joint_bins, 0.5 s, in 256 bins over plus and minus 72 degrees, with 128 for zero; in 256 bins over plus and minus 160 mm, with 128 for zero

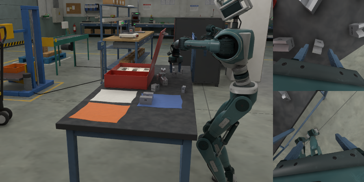R joints 126 96 -104 143 -73 106 -111, 240 -333 180, -1 0 -100, -33 -94 0, 110. L joints 89 -19 -101 49 97 -81 22, 472 -155 48, -1 -1 -100, -70 -72 1, 66. Torso joints 386. Base. Camera -131 1938 503, 40 -87 -28, -91 -42 1

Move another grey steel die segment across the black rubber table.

128 128 128 128 128 128 128 255 125 127 127 125 126 130 127 153 128 128 128 128
